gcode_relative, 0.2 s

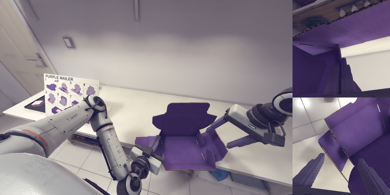R 495 -144 149, 12 23 -97, 23 94 25, 82. L 430 106 48, 93 -4 -36, 5 100 0, 2. Base. Head 26 38. Camera 147 38 551, 71 35 -62, 44 -90 0

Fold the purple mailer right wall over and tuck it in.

T1 G91 G1 X-7.3 Y-34.3 Z-7.5 A3.7 B8.2 C-16.1 S101.6
T2 G91 G1 X0.0 Y0.0 Z0.0 A0.0 B0.0 C0.0 S0.0
